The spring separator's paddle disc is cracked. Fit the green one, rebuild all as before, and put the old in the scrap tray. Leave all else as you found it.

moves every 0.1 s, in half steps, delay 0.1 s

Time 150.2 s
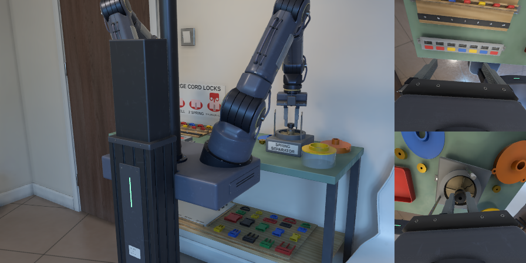C513 R587576615500600501598500482026e569470554 L445554679500600500581500441110e426463610

R500500496498388499500
R500500496500388500500
R500500494500388500500
R500500496501388498500
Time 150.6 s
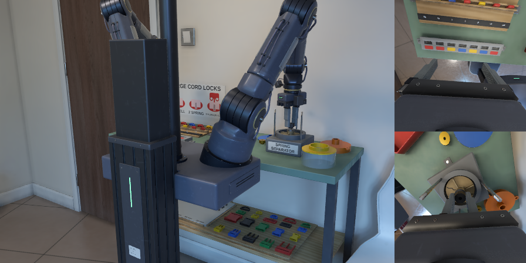C513 R587576615500600500580500560026e574472551 L445554679500600500581500441110e426463610

R500500496501392498500
R501500496501390498500
R501500496501390498500
R501500496501390498500
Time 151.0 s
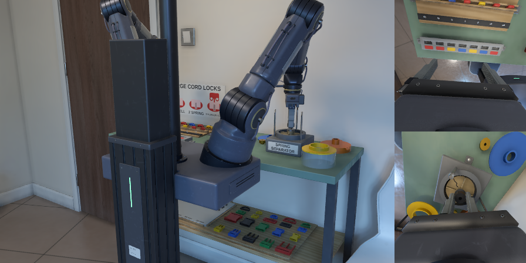C513 R587576615500600500509500600026e578474549 L445554679500600500581500441110e426463610

R501500496501388498500
R501500496501388498500
R501500496500398500510
R501500496500438500509
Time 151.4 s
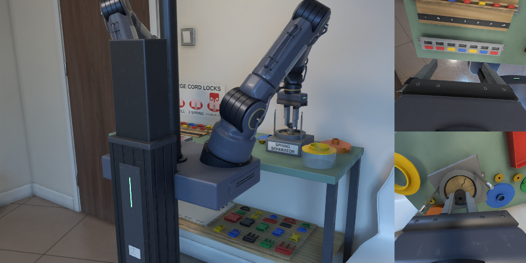C513 R587575614500600500431500572026e582477547 L445554679500600500581500441110e426463610

hold
hold
hold
hold
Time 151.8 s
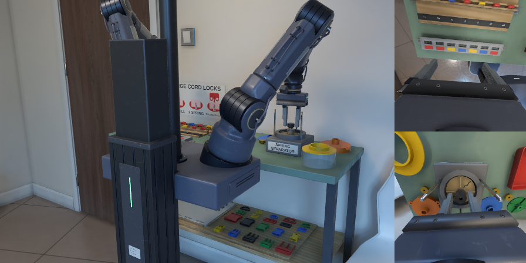C513 R588576614500600500414500551035e584478546 L445554679500600500581500441110e426463610

R498498499
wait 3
R499498497500546500500
R499498497500592500500
R500498500500608500500
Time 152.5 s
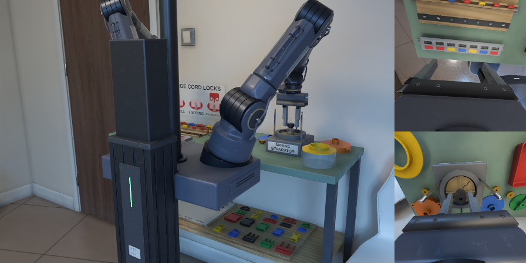C513 R587576614500600500422500563035e583478546 L445554679500600500581500441110e426463610

R501500498500612500500
R499500497500608500500
R499498497500610500500
R499498497500610500500
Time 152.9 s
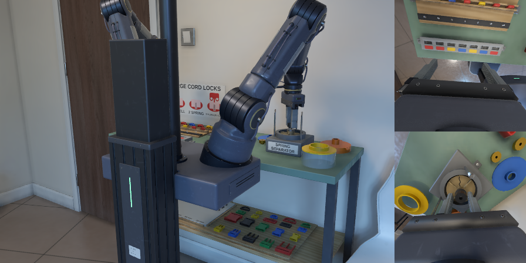C513 R587576614500600500493500600035e579475548 L445554679500600500581500441110e426463610

R500498500500610500500
R500500500500608500500
R499500497500608500500
R499498497500612500500
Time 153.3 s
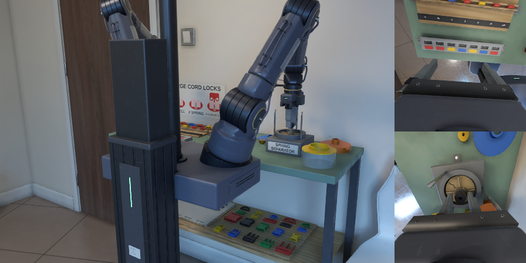C513 R588576614500600500569500572035e574473551 L445554679500600500581500441110e426463610

R499498497500610500500
R499498497500610500500
R499500497500608500500
R500500500500608500500
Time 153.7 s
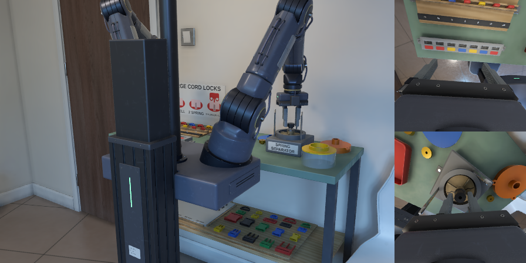C513 R587575614500600500600500495035e570471553 L445554679500600500581500441110e426463610

R500500500500612500500
R501498498502612501500
R499498497502610501500
R499498497500608500500
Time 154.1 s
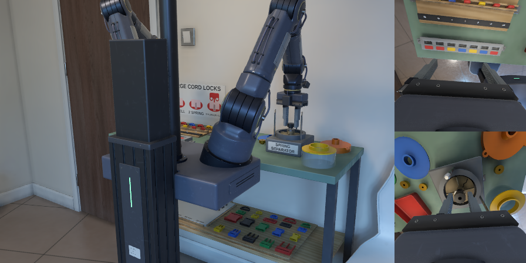C513 R587576614500600500563500423035e565469556 L445554679500600500581500441110e426463610

R499500497500608500500
R499498497500610500500
R499498497500610500486
R500500500500612500500
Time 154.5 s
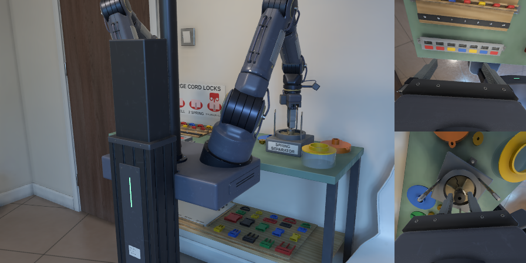C513 R587575614500600500476500403035e559468560 L445554679500600500581500441110e426463610

R500500500502596501500
R501498498502518501500
R500498496500434500500
R500498496500396500500
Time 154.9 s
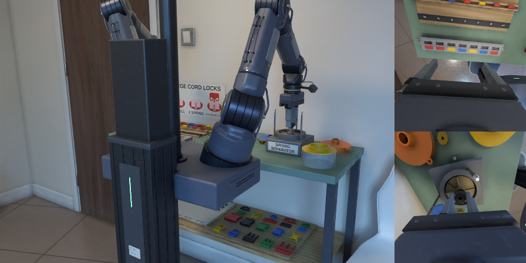C513 R587576614500600500437500422027e556467562 L445554679500600500581500441110e426463610

R500498496500388500490
R500498496500388500500
R500498496500388500500
R500498496500388500500
